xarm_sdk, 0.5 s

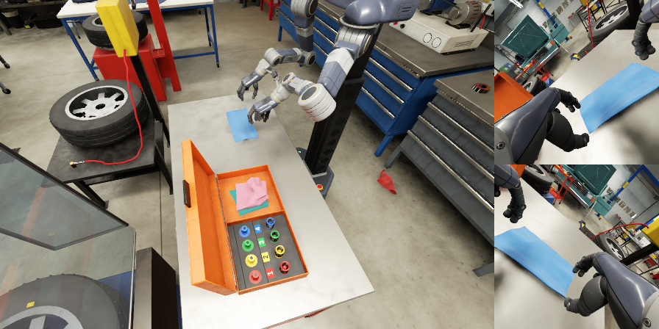R 390 -100 97, 14 2 -99, 99 10 14, 52, tips 14 13 124, 24 80 126, 6 80 126, -10 40 66, -22 39 60. L 390 102 97, 14 0 -99, -99 4 -14, 52, tips 15 -13 124, 24 -80 126, 6 -80 125, -10 -40 66, -21 -39 60. Base. Camera 660 937 817, -15 -62 -77, -97 25 -1
right.set_servo_cartesian([390.2, -100.5, 97.2, 172.0, -0.1, 95.6])
right.set_gripper_position(458)
right.move_thumb(14.5, 13.4, 124.4)
right.move_index(23.7, 80.1, 125.8)
right.move_middle(6.2, 80.2, 125.6)
right.move_ring(-9.7, 40.5, 65.6)
right.move_little(-21.7, 39.4, 59.6)
left.set_servo_cartesian([389.7, 101.8, 97.5, -172.1, 0.0, -92.1])
left.set_gripper_position(459)
left.move_thumb(15.2, -13.1, 124.4)
left.move_index(23.9, -79.8, 125.6)
left.move_middle(6.2, -80.0, 125.3)
left.move_ring(-10.3, -40.5, 65.6)
left.move_little(-21.2, -39.3, 59.5)
base.move(0.0, 0.0, 0.0)

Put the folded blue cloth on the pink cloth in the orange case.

right.set_servo_cartesian([418.9, -102.0, 97.5, 174.1, 0.6, 111.7])
right.set_gripper_position(475)
right.move_thumb(14.6, 13.2, 124.4)
right.move_index(23.6, 80.3, 125.8)
right.move_middle(6.2, 81.2, 125.6)
right.move_ring(-9.7, 40.5, 65.7)
right.move_little(-21.6, 39.4, 59.7)
left.set_servo_cartesian([390.8, 103.5, 97.4, -173.9, 0.5, -108.4])
left.set_gripper_position(476)
left.move_thumb(15.2, -12.1, 124.4)
left.move_index(23.9, -81.2, 125.6)
left.move_middle(6.2, -80.6, 125.3)
left.move_ring(-10.4, -40.3, 65.6)
left.move_little(-21.5, -39.5, 59.7)
